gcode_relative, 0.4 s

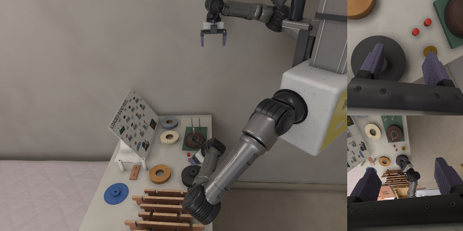R 546 29 574, -1 7 -100, -66 -75 -5, 94. L 367 322 101, 63 16 -76, 22 -98 -2, 68. Base. Camera -307 816 987, 70 -41 -59, -57 -81 -12

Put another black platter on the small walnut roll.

T2 G91 G1 X-32.6 Y39.0 Z2.3 A-1.5 B1.0 C3.4 S67.9
